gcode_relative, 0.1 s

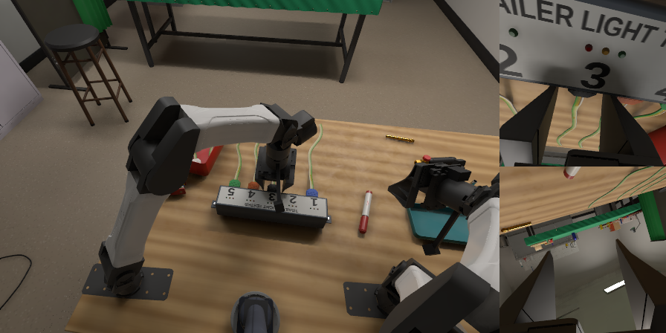R 283 -343 925, 83 32 -46, -29 95 15, 75. L 326 -32 831, 23 -2 -97, 8 100 0, 52. Camera -85 5 1439, 62 4 -78, 7 -100 0

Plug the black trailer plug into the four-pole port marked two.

T2 G91 G1 X0.0 Y0.0 Z0.0 A0.0 B0.0 C0.0 S31.6
